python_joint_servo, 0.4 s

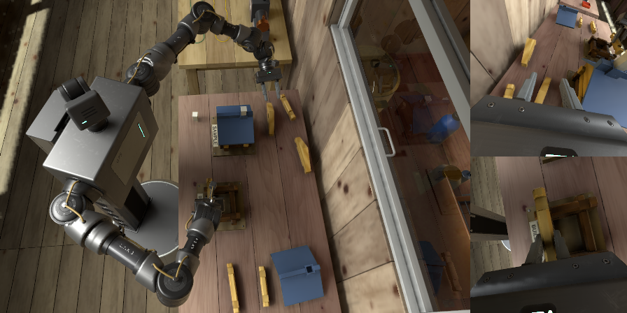R joints 88 21 -105 114 -47 3 -111, 400 -3 102, -18 48 -86, 93 36 0, 22. L joints 97 80 -122 79 -19 53 -124, 522 518 171, 43 -75 -50, -87 -50 0, 47. Torso joints 764. Base. Camera 617 -417 1428, -12 43 -90, 96 29 1
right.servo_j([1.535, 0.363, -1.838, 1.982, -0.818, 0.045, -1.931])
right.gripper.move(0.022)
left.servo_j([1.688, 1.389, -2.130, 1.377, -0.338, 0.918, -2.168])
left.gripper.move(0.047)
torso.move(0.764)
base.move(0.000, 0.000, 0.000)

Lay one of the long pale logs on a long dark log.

right.servo_j([1.535, 0.365, -1.838, 1.983, -0.818, 0.044, -1.930])
right.gripper.move(0.000)
left.servo_j([1.537, 1.361, -2.121, 1.308, -0.189, 0.968, -2.161])
